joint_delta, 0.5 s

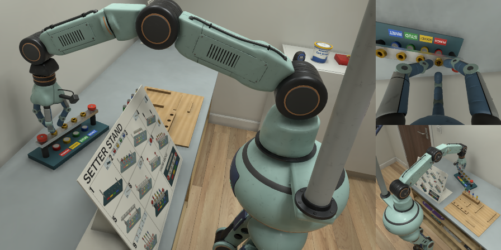R joints -1 62 48 0 65 -53, 680 14 114, 0 0 -100, 58 81 0, 25, tips 0 -21 146, 18 10 147, -18 10 147. Torso joints 317. Base. Camera 172 728 688, 10 -83 -56, -98 -18 10

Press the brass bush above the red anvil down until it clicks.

R500500500500500500481t500510501i490495500m508495500 B500500500
